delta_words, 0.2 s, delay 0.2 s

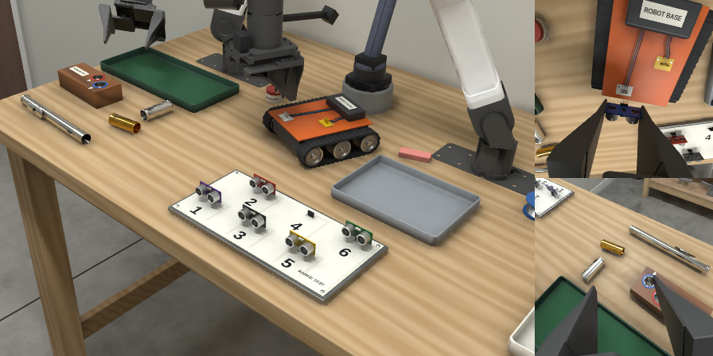R -263 486 1227, -10 65 -76, -99 -14 1, 75. L 41 498 1050, -1 100 0, 44 0 -90, 44. Camera 603, 1 54 84, 100 -2 0

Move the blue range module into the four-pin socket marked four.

L right 1 up 2 near 24 ccw 2 close 10
